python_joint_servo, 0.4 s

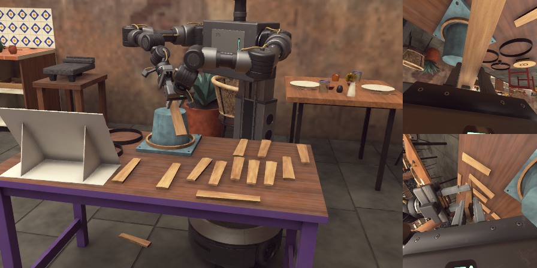R joints 91 21 -92 108 -44 -13 13, 530 59 1016, 25 67 -70, -24 -66 -71, 16. L joints 83 30 -80 82 -70 30 37, 544 95 985, -24 -66 -71, 94 -34 0, 38. Torso joints 739. Base. Camera 1495 1272 1380, -65 -69 -33, -73 68 2
right.servo_j([1.582, 0.361, -1.612, 1.889, -0.761, -0.222, 0.220])
right.gripper.move(0.016)
left.servo_j([1.441, 0.529, -1.390, 1.439, -1.226, 0.520, 0.649])
left.gripper.move(0.038)
torso.move(0.739)
base.move(0.000, 0.000, 0.000)

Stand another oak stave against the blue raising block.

right.gripper.move(0.000)
left.servo_j([1.443, 0.528, -1.392, 1.435, -1.227, 0.523, 0.647])
left.gripper.move(0.054)
